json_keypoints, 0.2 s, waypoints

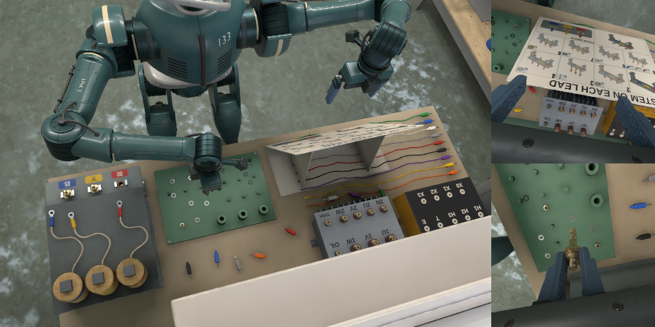R 421 -44 998, 0 1 -100, 100 1 0, 16. L 330 349 1181, 0 0 -100, 0 100 0, 110. Base. Camera 763 -141 1987, -35 20 -92, 25 96 11
{"right": {"points": [421.6, -45.6, 1118.1, 403.3, -44.5, 998.1, 439.7, -44.3, 998.1]}, "left": {"points": [329.9, 349.4, 1301.5, 329.8, 414.2, 1181.4, 330.0, 284.2, 1181.6]}, "base": [0.0, 0.0, 0.000]}

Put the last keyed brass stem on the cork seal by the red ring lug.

{"right": {"points": [403.5, -97.7, 1128.1, 388.0, -97.1, 1008.2, 417.4, -97.0, 1008.0]}, "left": {"points": [329.4, 349.0, 1301.7, 329.4, 414.0, 1181.7, 329.6, 284.0, 1181.7]}}
